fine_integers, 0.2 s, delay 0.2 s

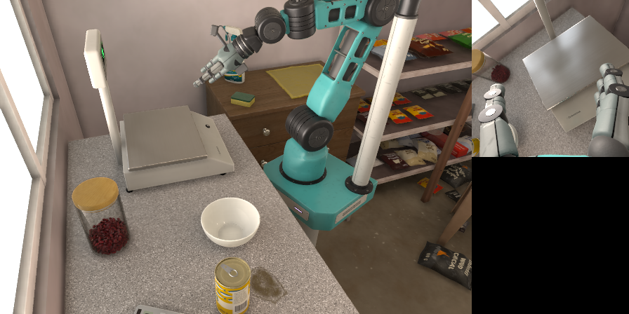R 293 -174 312, 61 -47 -63, -73 -64 -23, 106, tips 0 -64 122, 19 62 123, 0 62 123, -19 62 123. Camera 814 589 732, -51 -61 -60, -77 64 0
29347,-17403,31207,24015,-12532,12669,10590,0,-6378,12189,1934,6238,12328,0,6237,12328,-1935,6237,12328

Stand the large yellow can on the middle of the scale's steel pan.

35374,-11195,29475,26698,-8843,11866,10590,0,-6376,12190,1935,6235,12329,0,6235,12329,-1934,6235,12329
